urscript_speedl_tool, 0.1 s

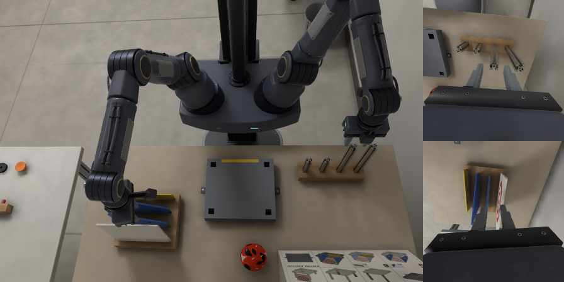R -311 942 267, 0 100 0, 14 0 -99, 27. L 351 975 478, 0 100 0, 100 0 -4, 42. Base. Camera 2072, -8 89 46, 100 9 0

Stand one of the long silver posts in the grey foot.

speedl(in_tool([-0.091, 0.080, 0.028, -0.01, 0.03, 0.63]), a=5) # right
rq_move(193) # right
speedl(in_tool([0.000, 0.000, 0.000, 0.00, 0.00, 0.00]), a=5) # left
rq_move(158) # left
set_base([0.000, 0.000, 0.00])
